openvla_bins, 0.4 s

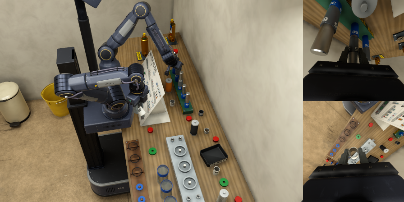R -61 36 1368, 2 68 73, 57 -61 55, 31. L 179 -225 1944, 34 20 92, -82 -41 40, 31. Base. Camera 1416, -2 -68 -73

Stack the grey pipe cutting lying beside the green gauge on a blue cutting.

128 128 128 128 128 128 0 128 130 129 128 128 128 114 128 128 128
